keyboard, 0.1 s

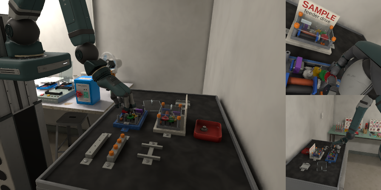R -58 268 579, 16 98 10, 75 -6 -66, 0, tips 18 36 106, 19 56 108, 7 44 65. Base. Camera 315, 0 33 94, 100 -1 0

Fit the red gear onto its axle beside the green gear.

> f2
